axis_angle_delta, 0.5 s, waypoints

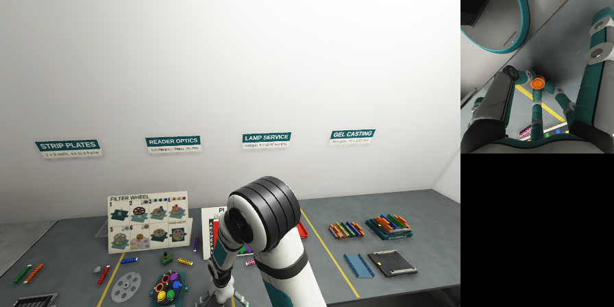R 356 181 870, 0 0 -100, 100 -8 0, 22, tips 0 -17 145, 107 -35 134, 11 16 146, -11 15 146, -107 -35 134. Base. Head -6 27. Camera 33 179 1714, 89 -9 -45, -10 -100 0

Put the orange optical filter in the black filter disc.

position: -0.1 0.0 2.2; rotation: -0.98 -0.21 -0.05 0.1; gripper: 0.7; thumb: 0.0 1.6 -1.0; index: -1.1 0.3 0.8; middle: -0.9 -1.3 -0.9; ring: 0.9 -1.3 -0.8; little: 1.2 0.4 0.8
base: 0.0 0.0 0.0
